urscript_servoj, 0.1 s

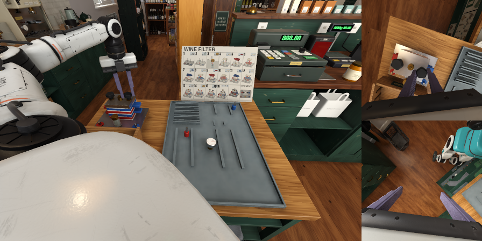R joints 169 54 -141 83 126 -115 17, 360 -421 419, 0 0 -100, 0 100 0, 128. L joints 77 102 -71 78 91 -97 -126, 271 686 148, 0 0 -100, 98 -21 0, 34. Torso joints 389. Base. Head 54 41. Camera 120 68 506, 44 61 -66, 81 -59 0
servoj([2.9579, 0.9409, -2.4641, 1.4469, 2.1980, -2.0089, 0.3015]) # right
rq_move(0) # right
servoj([1.3485, 1.7837, -1.2385, 1.3615, 1.5937, -1.6925, -2.1997]) # left
rq_move(186) # left
set_torso([0.389])
set_base([0.000, 0.000, 0.0000])
set_head([0.9427, 0.7213])

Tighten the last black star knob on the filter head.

servoj([2.9589, 0.9412, -2.4639, 1.4478, 2.1982, -2.0094, 0.3022]) # right
servoj([1.3307, 1.7865, -1.2265, 1.3605, 1.5988, -1.6884, -2.6820]) # left
rq_move(253) # left
set_base([0.000, 0.000, 0.0003])
